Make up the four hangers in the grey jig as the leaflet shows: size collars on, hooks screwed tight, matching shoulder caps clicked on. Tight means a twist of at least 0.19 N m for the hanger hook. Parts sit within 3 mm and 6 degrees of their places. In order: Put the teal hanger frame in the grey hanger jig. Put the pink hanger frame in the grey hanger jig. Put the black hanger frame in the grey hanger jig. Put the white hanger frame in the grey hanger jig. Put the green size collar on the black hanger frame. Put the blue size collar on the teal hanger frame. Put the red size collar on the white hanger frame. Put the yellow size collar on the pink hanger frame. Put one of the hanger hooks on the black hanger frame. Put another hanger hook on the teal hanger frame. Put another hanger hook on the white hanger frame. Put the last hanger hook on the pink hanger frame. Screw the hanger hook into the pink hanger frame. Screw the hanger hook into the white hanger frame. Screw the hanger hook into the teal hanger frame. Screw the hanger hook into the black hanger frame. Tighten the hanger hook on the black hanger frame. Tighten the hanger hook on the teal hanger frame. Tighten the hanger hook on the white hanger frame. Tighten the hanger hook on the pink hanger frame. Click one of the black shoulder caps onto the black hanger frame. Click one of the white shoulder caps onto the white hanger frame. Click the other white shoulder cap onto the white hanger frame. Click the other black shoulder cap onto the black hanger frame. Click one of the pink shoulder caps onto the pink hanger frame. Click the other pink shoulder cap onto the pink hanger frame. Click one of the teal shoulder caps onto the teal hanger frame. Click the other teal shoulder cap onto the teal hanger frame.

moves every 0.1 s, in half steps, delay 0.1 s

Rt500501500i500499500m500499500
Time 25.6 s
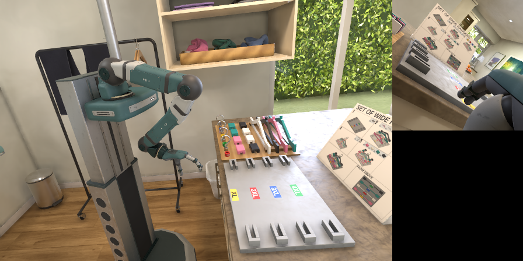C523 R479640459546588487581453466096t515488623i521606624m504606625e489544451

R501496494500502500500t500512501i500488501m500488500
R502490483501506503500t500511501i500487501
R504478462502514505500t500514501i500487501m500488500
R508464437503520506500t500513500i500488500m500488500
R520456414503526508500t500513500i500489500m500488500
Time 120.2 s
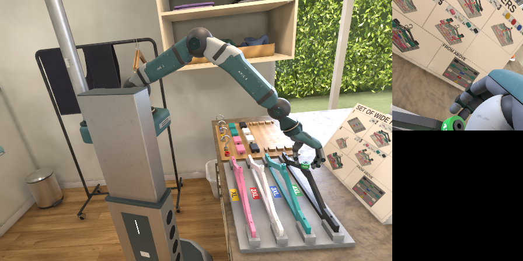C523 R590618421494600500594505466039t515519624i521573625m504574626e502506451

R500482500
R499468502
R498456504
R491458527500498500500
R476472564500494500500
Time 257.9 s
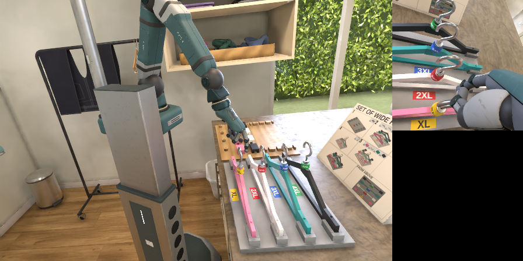C523 R521594426478596519572530437000t533578595i529610621m506540564e467466468

R490510488500506500500
R479502484500508500500
R464500488500510500500
R458498494498510499500
R461500502
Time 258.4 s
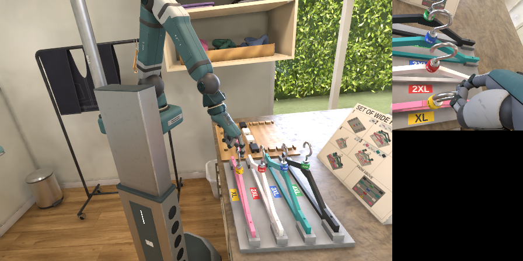C523 R516596423479596521568529433000t533578595i529610621m506540564e468467466

R469500508500504500500
R473500513i498498501
R483500520500500500500i498497501
R496498525500494500500i498496502
R511498526502490501500i498495502
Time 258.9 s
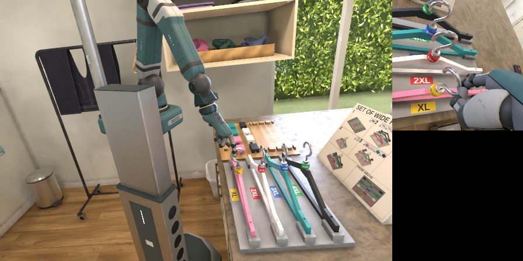C523 R510596427480596521567529431000t533578595i528613620m506540564e464465469

R523500525502488501500i500495502
R529502526500488500500i501495502
R531502523500488500500i502496502
R532500517500490500500
R534500509502492501500i503499500
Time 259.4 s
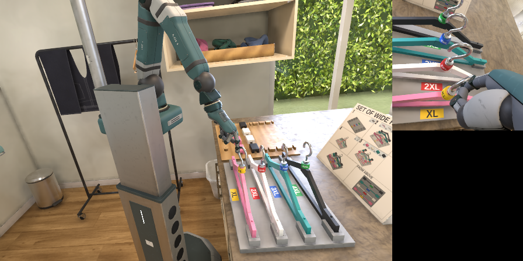C523 R515596432478596519573529438000t533578595i526607623m506540564e465465471

R534500500i503498500
R531500492i503499500
R524500483i503502499
R517500477498502499500
R500500473498506499500i501505498
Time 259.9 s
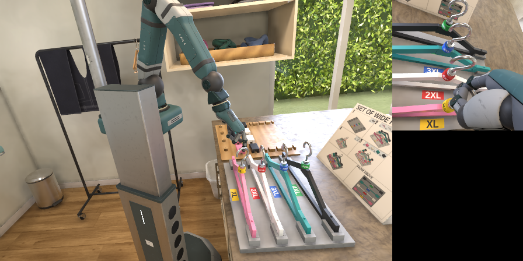C523 R522596430477595519574530440000t533578595i530601624m506540564e469466469

R484500471500510500500i500506498
R473498474500510500500i500507498
R470498475500510500500i499507498
R470500480500510500500i499507497
R469502486500508500500i498505498
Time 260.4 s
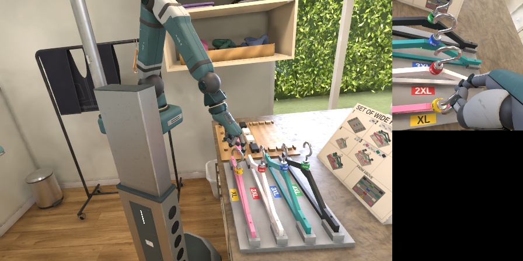C523 R518595425479596520569529434000t533578595i532610621m506540564e468466467

R470500493500506500500i497503499
R468500501500506500500i496502500
R470500509i495500500
R476500517
R486500522500498500500i497495502
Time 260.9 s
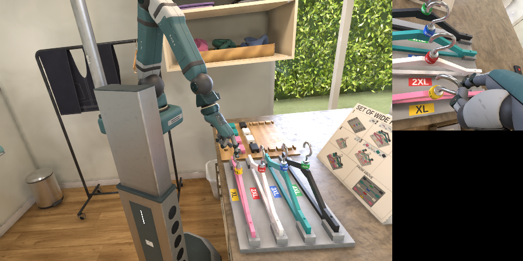C523 R511596425480596521566529431000t533578595i529617619m506540564e465465468

R503498524500494500500i498494503
R517500527500490500500i500492503
R526500527500488500500i500494502
R530502525502488501500i501493502
R530502520500490500500i501495502
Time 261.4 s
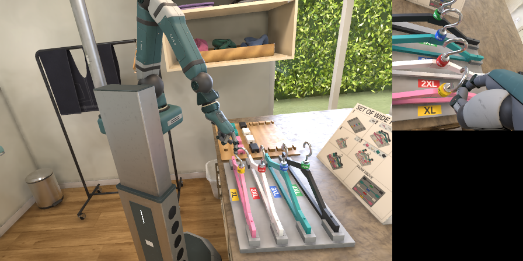C523 R513595431479596520571529435000t533578595i525611620m506540564e464465470

R532500512500490500500i502496502
R533500506i504499501
R533500497500494500500i503500500
R533500488i504502500
R524500481500500500500i504503499
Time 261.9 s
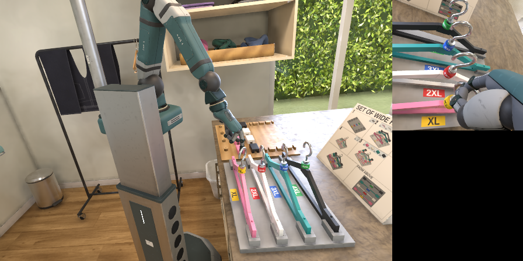C523 R520596432477596518574529440000t533578595i526603624m506540564e467466470

R511500474500504500500i504506498
R494500472500508500500i502507497
R478500473500510500500i500504499
R471500474500512500500i499505498
R470500475500512500500
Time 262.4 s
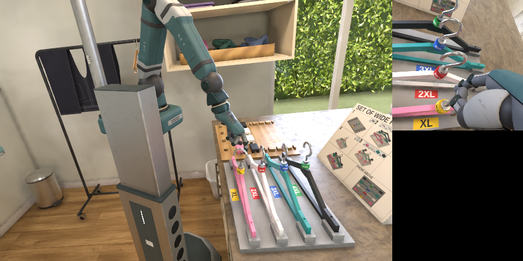C523 R520596426478596519571529436000t533578595i532608622m506540564e469467467

R471500482500510500500i498503498
R469500490500508500500
R467498499i497501500
R469498504500504500500i496501500
R477498506i496500501
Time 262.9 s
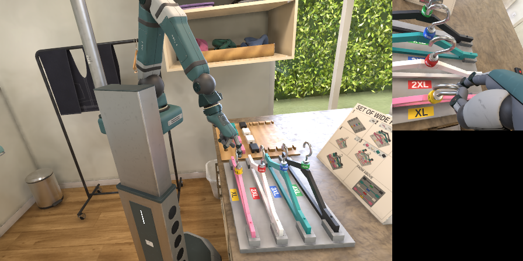C523 R513596424480596521567529432000t533578595i531614619m506540564e466466467

R488500505i496498501
Ri497496502
hold
Ri498494502
R495500506i498494503
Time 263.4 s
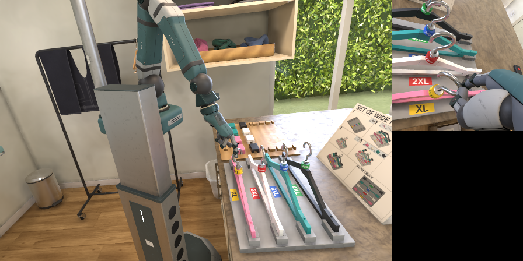C523 R511596425480596521566529431000t533578595i528615619m506540564e464465468

R490500515500498500500i499493503
R495500522500496500500i499493503
R508500527500492500500i500493502
R522500527500490500500i501494502
R527500526502488501500i502495502
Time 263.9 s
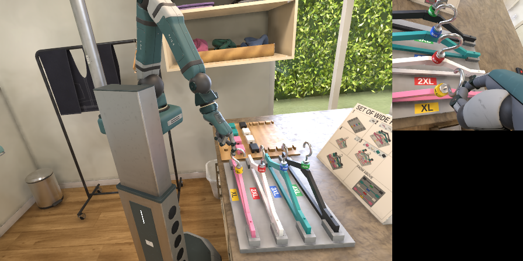C523 R511595429480596520569529433000t533578595i525609622m506540564e463465470

R529502522502488501500i502497501
R530500516500490500500i503498501
R531500510500492500500i503499500
R533500501500494500500i503500500
R532500494i503503498
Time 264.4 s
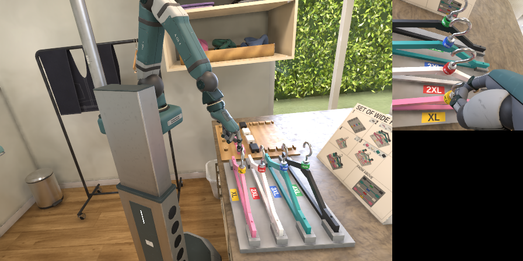C523 R518595432477596519574529439000t533578595i527603624m506540564e466465470

R528500485i503506498
R517500480500502500500
R502500474500506500500i500505498
R487500473500508500500i500506498
R475500474500510500500i499506498
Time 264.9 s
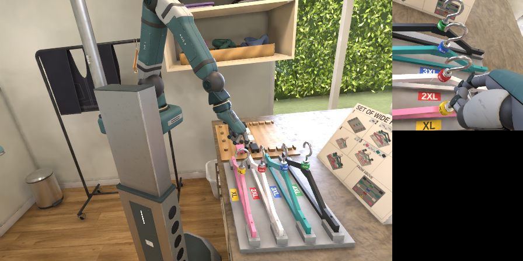C523 R522595428478596519573529438000t533578595i531606622m506540564e469467468

R470500475500512500500
R469500477500510500500i498504498
R469500486500508500500i497502499
R467500494500508500500
R466500500500506500500i496500500
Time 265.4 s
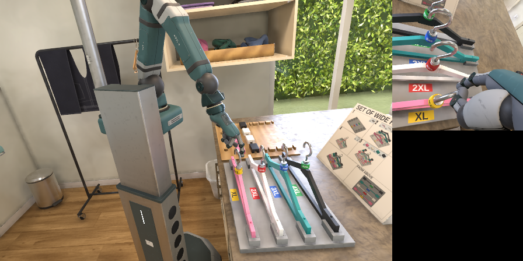C523 R516596424479596521568529433000t533578595i531614619m506540564e467466467

R469500508500504500500
R476500515
R483500520500498500500
R497498523500494500500
R515500528500490500500i500496502
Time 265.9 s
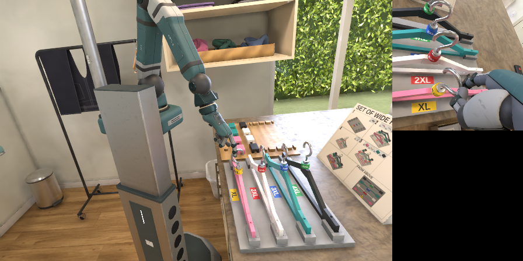C523 R510596427480596521567529432000t533578595i527616618m506540564e464465469

R526500527500488500500i501495503
R530502525502488501500i501494503
R530502520502490501500i501492504
R532500517500492500500i502492503
R532502508500492500500i502494502
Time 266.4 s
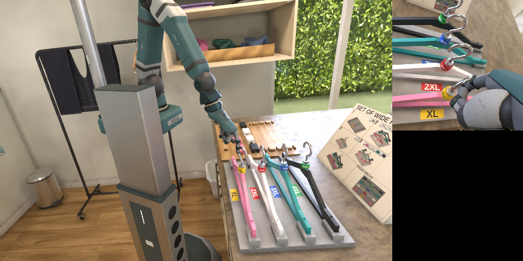C523 R516595432478596519572529437000t533578595i525609622m506540564e465465470

R534502500i503496501
R532500490500496500500i504501500
R527500483i505504499
R515500476500502500500i504506498
R496500473500508500500i502507497
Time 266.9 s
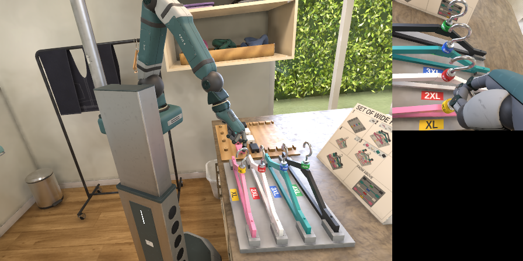C523 R522596430477596518574529440000t533578595i530603624m506540564e469466469

R487500477500508500500
Ri499503499
R496498498500500500500i499505498
R502494510500498500500
R502476513500498500500i498505498
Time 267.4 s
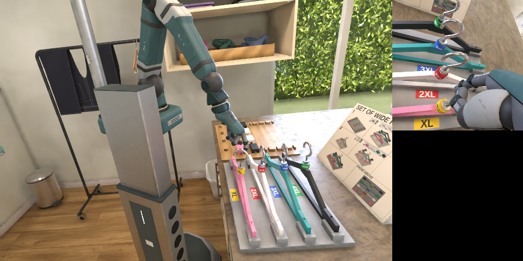C523 R521595427478596519572529437000t533578595i531608622m506540564e469467467

R500450509500498500500i498501500
R498444504
R499468502i499498501
hold
hold
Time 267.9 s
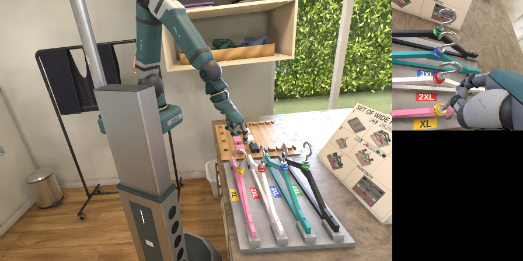C523 R521586429478596519573529438000t533578595i529610621m506540564e463464473

hold
R510500498500498500500
R525500495500496500500
R549500487500494500500
R566502482500492500500
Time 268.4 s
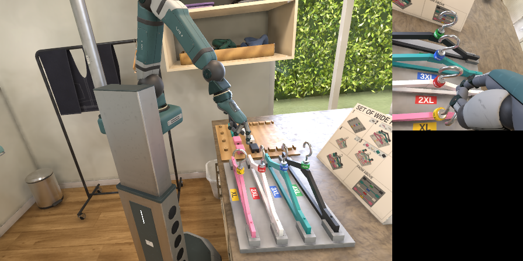C523 R524587428477596518574529440000t533578595i529610621m506540564e464464472

R575504481500492500500
R575510483500492500500
R551526488
R524540497
R506540501
